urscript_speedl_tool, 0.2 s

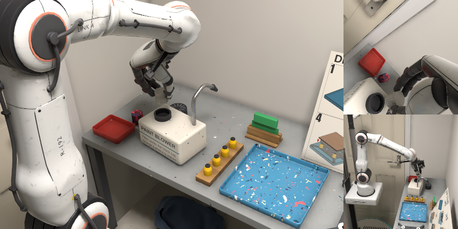R -70 589 959, 21 95 25, -76 0 64, 28, tips 21 41 176, 34 90 178, 9 90 177, -15 61 79, -31 59 72. Base. Camera 1603, -4 57 82, 100 6 0

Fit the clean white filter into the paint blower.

speedl(in_tool([0.080, -0.061, 0.010, 0.06, -0.01, 0.17]), a=5)
rq_move(231)
set_thumb([0.000, 0.000, 0.000])
set_index([0.000, 0.000, 0.000])
set_middle([0.000, 0.000, 0.000])
set_ring([0.000, 0.000, 0.000])
set_little([0.000, 0.000, 0.000])
set_base([0.000, 0.000, 0.00])
